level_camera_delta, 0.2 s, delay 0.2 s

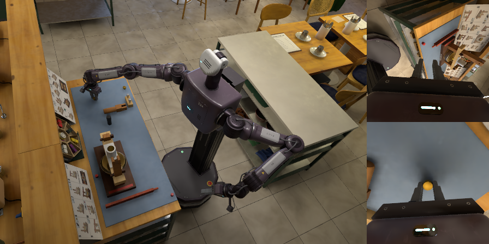R -457 1458 1277, 0 100 0, -90 0 44, 25. L 287 1280 530, -69 69 19, -72 -68 -13, 23. Base. Camera 1490, 11 79 61, 99 -13 0

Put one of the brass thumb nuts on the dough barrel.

R500471495499505499475 L500500500500500500500 B500500500
